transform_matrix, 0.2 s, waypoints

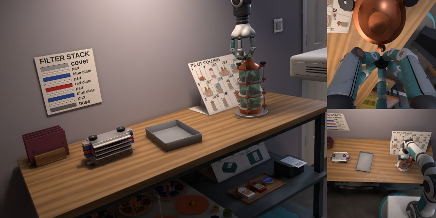R 510 82 298, 0 0 -100, -89 45 0, 20, tips 0 -18 145, 17 -6 144, 11 15 146, -10 14 145, -17 -6 145. Base. Camera -537 1117 515, 84 -46 -28, -51 -85 -12
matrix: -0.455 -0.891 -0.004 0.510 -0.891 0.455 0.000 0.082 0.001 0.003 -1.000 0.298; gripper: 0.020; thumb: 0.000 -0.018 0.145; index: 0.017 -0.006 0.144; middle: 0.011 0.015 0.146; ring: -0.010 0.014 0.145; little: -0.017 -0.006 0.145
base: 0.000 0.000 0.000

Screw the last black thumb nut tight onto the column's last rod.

matrix: -0.400 -0.917 -0.005 0.514 -0.917 0.400 -0.001 0.076 0.003 0.004 -1.000 0.294; gripper: 0.005; thumb: 0.000 -0.002 0.135; index: -0.002 0.000 0.132; middle: -0.004 -0.007 0.130; ring: 0.003 -0.005 0.130; little: 0.004 0.004 0.131
